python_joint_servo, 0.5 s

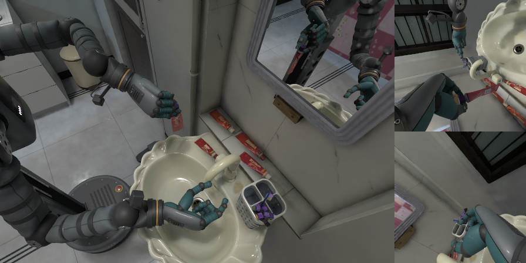R joints -11 18 39 116 22 -34 89, 446 -470 1022, 98 16 -13, 16 -99 -3, 26, tips 15 19 124, 15 75 125, 6 43 74, -10 41 66, -21 39 60. L joints 85 -1 -79 93 -142 56 165, 474 -222 1096, 82 -12 -55, 15 99 0, 6, tips 15 -32 124, 15 -62 125, 7 -44 65, -10 -41 58, -22 -41 53. Torso joints 747. Camera 301 -571 1554, 33 45 -83, 83 -55 3
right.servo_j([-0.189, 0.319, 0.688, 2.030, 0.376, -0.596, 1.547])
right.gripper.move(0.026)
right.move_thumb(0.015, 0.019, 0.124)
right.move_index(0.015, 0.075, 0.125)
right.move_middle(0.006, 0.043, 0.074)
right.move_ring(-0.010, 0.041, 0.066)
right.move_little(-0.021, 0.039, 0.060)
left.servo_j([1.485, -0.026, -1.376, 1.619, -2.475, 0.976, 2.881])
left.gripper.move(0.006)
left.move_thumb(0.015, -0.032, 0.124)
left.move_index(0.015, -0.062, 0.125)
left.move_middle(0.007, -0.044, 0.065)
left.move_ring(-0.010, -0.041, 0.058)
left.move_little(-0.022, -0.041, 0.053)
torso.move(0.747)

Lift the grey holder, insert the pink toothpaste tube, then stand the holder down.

right.servo_j([0.037, 0.073, 0.758, 1.756, 0.011, -0.396, 1.491])
right.move_index(0.015, 0.076, 0.125)
left.servo_j([1.485, -0.027, -1.376, 1.620, -2.476, 0.977, 2.882])
left.gripper.move(0.000)
left.move_thumb(0.015, -0.039, 0.122)
left.move_index(0.016, -0.056, 0.124)
left.move_little(-0.021, -0.041, 0.053)
